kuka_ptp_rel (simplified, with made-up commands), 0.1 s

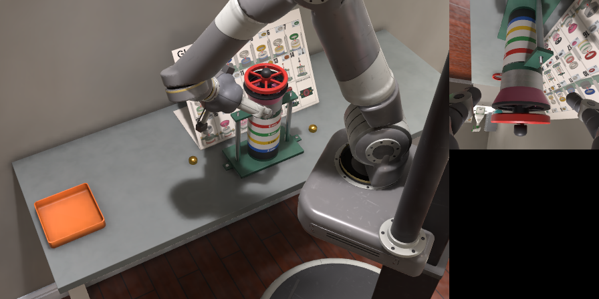R joints -29 17 -15 128 -62 76 33, 410 -91 263, -15 -71 -69, 97 -23 2, 119, tips 0 -72 176, 30 124 158, 0 70 178, -30 124 157. Torso joints 771. Base. Camera -73 879 1235, 33 -60 -73, -88 -47 -2

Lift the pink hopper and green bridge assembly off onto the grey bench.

PTP_REL {A1 -0.13, A2 0.05, A3 -0.30, A4 0.03, A5 -0.70, A6 0.94, A7 -0.11}
GRIP(119.2)
